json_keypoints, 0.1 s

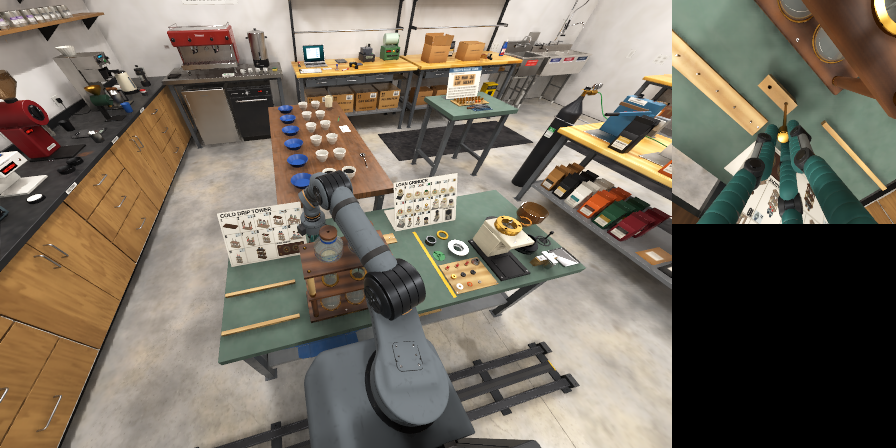R 657 95 222, 1 0 -100, -100 1 -1, 17. Base. Camera 18 151 1054, 66 -16 -73, -23 -97 0
{"arm": {"points": [655.2, 95.7, 342.3, 675.2, 95.1, 222.5, 638.6, 95.5, 222.0]}, "base": [0.0, 0.0, 0.000]}

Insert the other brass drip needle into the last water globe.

{"arm": {"points": [655.2, 96.0, 373.4, 670.7, 95.3, 253.5, 642.0, 95.6, 253.2]}, "base": [0.0, -0.2, 0.000]}
